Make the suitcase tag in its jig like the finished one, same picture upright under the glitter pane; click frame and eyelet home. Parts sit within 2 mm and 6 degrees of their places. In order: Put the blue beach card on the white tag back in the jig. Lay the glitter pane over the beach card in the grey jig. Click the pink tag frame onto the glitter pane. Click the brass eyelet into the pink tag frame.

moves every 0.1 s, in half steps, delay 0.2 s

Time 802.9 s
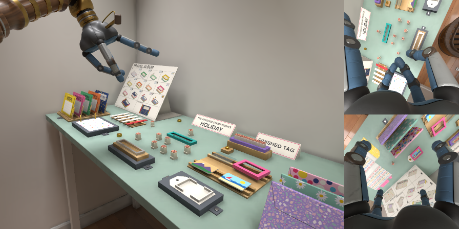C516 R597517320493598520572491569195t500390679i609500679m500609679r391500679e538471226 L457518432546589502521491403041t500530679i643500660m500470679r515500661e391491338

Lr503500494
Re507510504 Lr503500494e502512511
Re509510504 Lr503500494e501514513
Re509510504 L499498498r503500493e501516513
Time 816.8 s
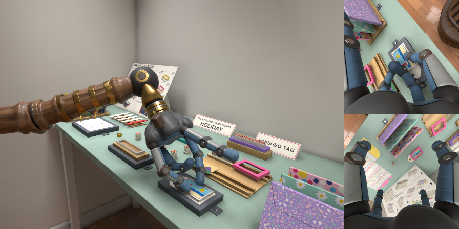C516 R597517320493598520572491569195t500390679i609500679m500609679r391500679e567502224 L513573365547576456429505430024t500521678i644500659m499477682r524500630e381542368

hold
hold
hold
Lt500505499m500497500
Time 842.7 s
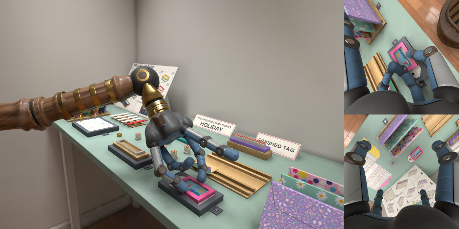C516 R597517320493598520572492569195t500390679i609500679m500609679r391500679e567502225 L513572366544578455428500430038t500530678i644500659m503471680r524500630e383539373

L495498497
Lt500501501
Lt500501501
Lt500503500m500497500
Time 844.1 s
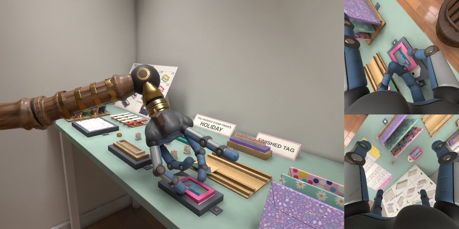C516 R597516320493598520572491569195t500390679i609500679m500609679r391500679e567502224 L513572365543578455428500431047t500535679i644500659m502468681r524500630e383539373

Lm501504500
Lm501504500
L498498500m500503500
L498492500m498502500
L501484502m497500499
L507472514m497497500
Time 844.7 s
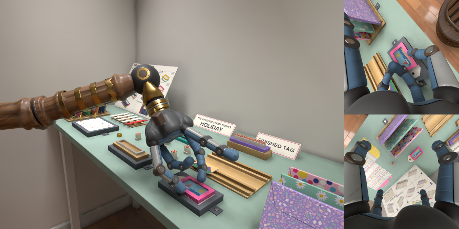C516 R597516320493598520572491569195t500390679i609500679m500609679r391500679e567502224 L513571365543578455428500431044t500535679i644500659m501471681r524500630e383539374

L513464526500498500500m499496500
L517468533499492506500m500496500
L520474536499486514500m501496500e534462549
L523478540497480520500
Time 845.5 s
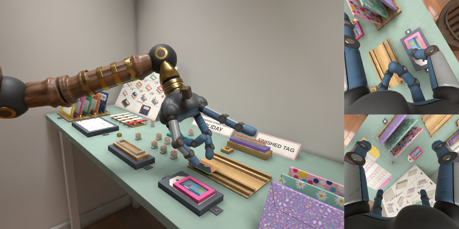C516 R597517320493598520572491569195t500390679i609500679m500609679r391500679e567502224 L522561381536586463448485416050t500535679i644500659m500465680r524500630e396527389

L525490543499470520500
L525494543501470521500e547460527
L525494543502470519500e547460527
L525494543502470519500e548462522
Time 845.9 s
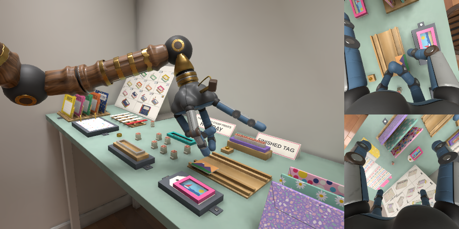C516 R597516320493598520572491569195t500390679i609500679m500609679r391500679e567502224 L528560391528591470471479407050t500535679i644500659m500465679r524500630e406519395

L525496543504470519500
L525498543504470517500
L525500543505470515500
L525500543507468516500
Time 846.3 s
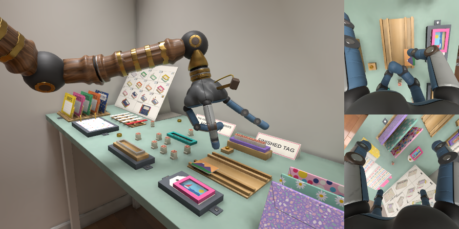C516 R597517320493598520572491569195t500390679i609500679m500609679r391500679e567502224 L534560401521595477496477403050t500535679i644500659m500465679r524500630e416511398

L525500543507468516500
L525502543507468516500e554460505
L525504543507468514500
L525504543509468512500
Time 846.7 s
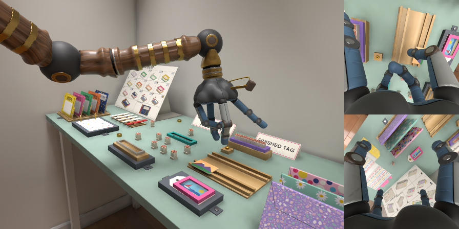C516 R597517320493598520572491569195t500390679i609500679m500609679r391500679e567502224 L539560409514598484520482404050t500535679i644500659m500465679r524500630e427504400

L525506541509468512500
L523510540509468512500
L523514540509468512500
L522520538512468511500
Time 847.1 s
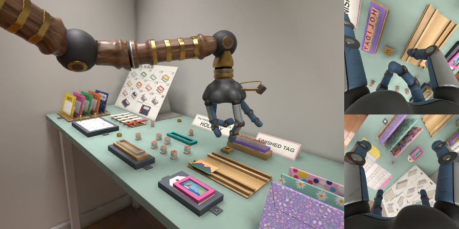C516 R597517320493598520572491569195t500390679i609500679m500609679r391500679e567502224 L545562419506600492544490411050t500535679i644500659m500465679r524500630e439496398

L519522533512470509500
L511520523509482506500
L504516511504494501500
hold
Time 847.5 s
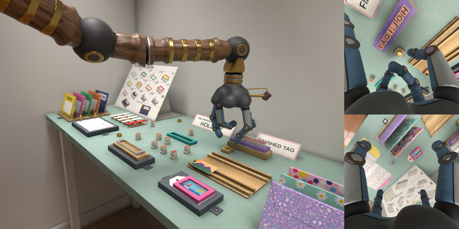C516 R597517320493598520572491569195t500390679i609500679m500609679r391500679e567502224 L550567426499600499562500422050t500535679i644500659m500465679r524500630e451491393

hold
hold
L496500499
hold
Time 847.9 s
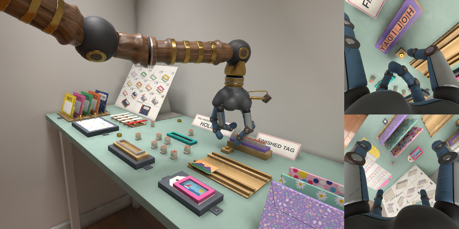C516 R597516320493598520572491569195t500390679i609500679m500609679r391500679e567502224 L550568427500600500562500422050t500535679i644500659m500465679r524500630e451491393

hold
L496500499t500506493m500495493r449500548
L497502497t500501488m500500485r371500551
L497504497t500498486m500501486r336500515
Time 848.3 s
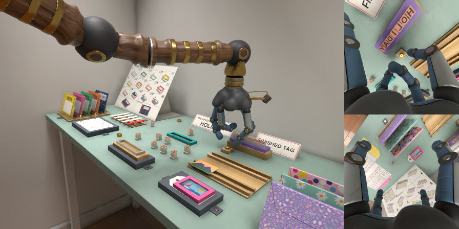C516 R597517320493598520572491569195t500390679i609500679m500609679r391500679e567502224 L550568427500600500562500422051t500536677i644500659m500465677r518500642e451492393

L496504499t500493491m500506492
L496508499t500492495m500510497
L496512499500500498500m500510499
L496516499m500512499
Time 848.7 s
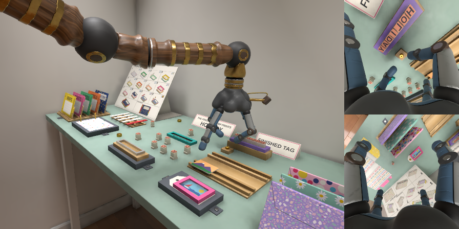C516 R597517320493598520572491569195t500390679i609500679m500609679r391500679e567502224 L550571427500600500562500422037t500529663i644500659m500472663r357500660e451492392

L496518499t500496500m500506500e514494493
L496518499t500495501m500505500
L496516501t500495501m500503500
L497514497t500495500
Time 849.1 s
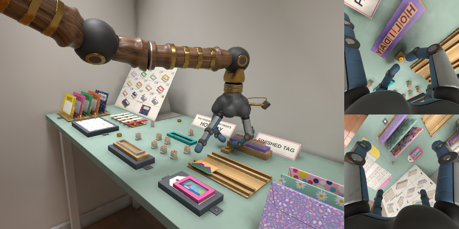C516 R597517320493598520572491569195t500390679i609500679m500609679r391500679e567502224 L550575427500600500562500422024t500524663i644500659m500480663r354500658e451493392

L497508497
L496504499t500497498i501500499m500505497r501500501
L496502501t500498500i502500498m500501500r499500500
L498500500t500498499i501500499m500503498r501500501
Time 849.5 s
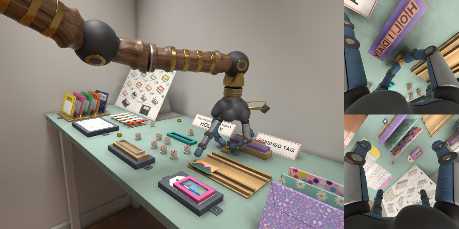C516 R597517320493598520572491569195t500390679i609500679m500609679r391500679e567502224 L550577427500600500562500422016t500519662i644500660m500484662r354500658e451494391

Lt500499501i503500497m500498501r500500499
hold
Li504500496r496500497
hold
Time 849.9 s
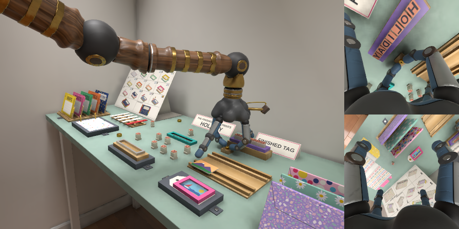C516 R597517320493598520572491569195t500390679i609500679m500609679r391500679e567502224 L550577427500600500562500422015t500518663i643500660m500483662r358500661e452494391

Lr496500496
L494498499r499500499
hold
L494498501
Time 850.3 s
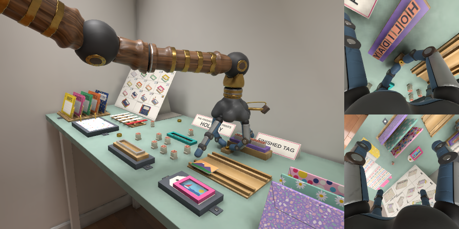C516 R597517320493598520572491569195t500390679i609500679m500609679r391500679e567502224 L550577427500600500562500422016t500518663i643500660m500483663r354500657e451494391

hold
L496498499
hold
Lt500495500i503500497m500505501
hold
Lt500495500m500505500
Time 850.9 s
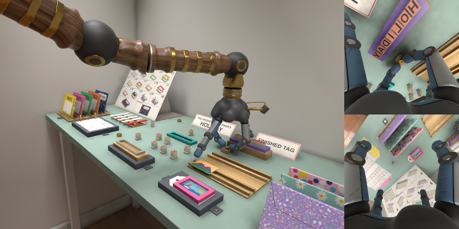C516 R597517320493598520572491569195t500390679i609500679m500609679r391500679e567502224 L550577427500600500562500422014t500517663i643500660m500483663r354500657e451494391

Lt500495500m500506499
Lt500497498m500505496r501500501
Lt500497496i502500498m500506495r504500503
L496498499i501500499r506500505
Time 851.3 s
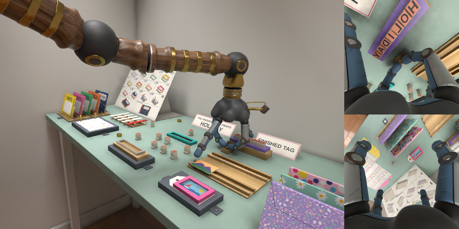C516 R597517320493598520572491569195t500390679i609500679m500609679r391500679e567502224 L550577427500600500562500422006t500513664i642500661m500487665r354500657e451494391

L496492499t500496496i500500499m500506495r506500505
L496482499i500500499m500507495r505500504
L495472497t500495496i500500499m500508495r505500504
L488462489
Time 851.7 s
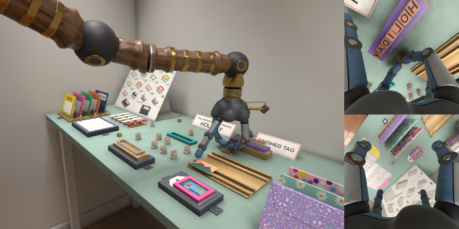C516 R597517320493598520572491569195t500390679i609500679m500609679r391500679e567502224 L550576427500600500562500422007t500514663i639500664m500487663r360500662e451494391

L478454478t500493495i503500498m501509493r504500503
L469454466498508501500
L462460460498522501500t500492495i503500497m501511492r504500502e467506519
L459468455495532503500e467506517
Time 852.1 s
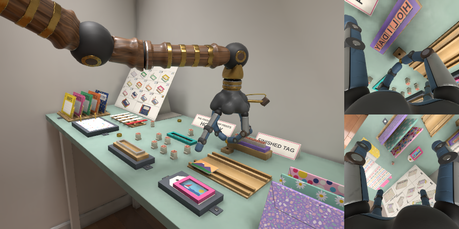C516 R597517320493598520572491569195t500390679i609500679m500609679r391500679e567502224 L546567422501600500560500420007t500514663i636500666m499487663r365500666e444496395

L458476453495536503500t500491494i500500499m501513491r503500502e470508514
L458482451495536503500
L457486449493536503500t500491492i504500497m501514489r503500502
L455490448493536503500t500490491i504500497m501515488r503500502
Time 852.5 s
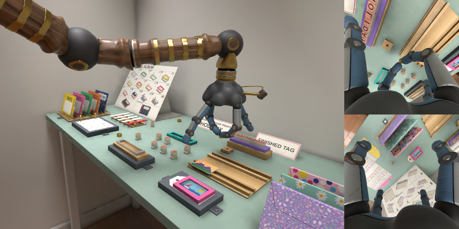C516 R597517320493598520572491569195t500390679i609500679m500609679r391500679e567502224 L538561414500600499541499409006t500513664i632500669m499487664r368500668e434499399

L457492449493536503500
L457496449493536503500t500489491i503500498m502517487r503500502e474510506
L455498448493536503500e474508506
L456498451494536501500t500489490i502500499m502518485r503500502e473500512
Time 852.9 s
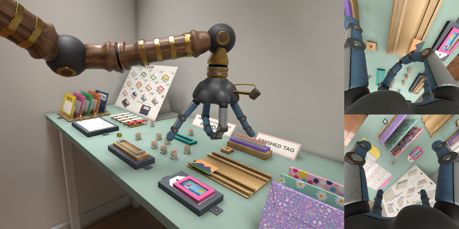C516 R597517320493598520572491569195t500390679i609500679m500609679r391500679e567502224 L528559401498600496512496401006t500513663i633500669m499487664r372500670e426503401

L457502449494536501500e471488518
L455506448493536503500t500488489i499500501m502520483r503500502e474492514
L455508448493538503500e475498509
L457512449492538500500t500487488i498500501m502521482r503500502e476484517
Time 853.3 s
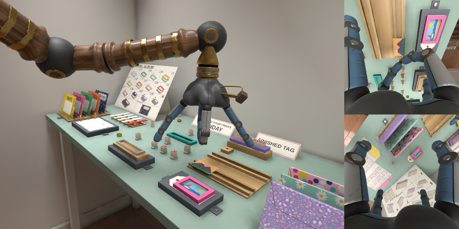C516 R597516320493598520572491569195t500390679i609500679m500609679r391500679e567502224 L520560392496600494488493401006t500513663i634500667m499487664r374500672e418503404

L458514451492536500500e476484517
L458520453492536500500t500486488i499500500m502522481r502500501e478502505
L460528454492536500500m502523480e478514497
L467532464494528499500t499485487i503500498m502524479r502500501
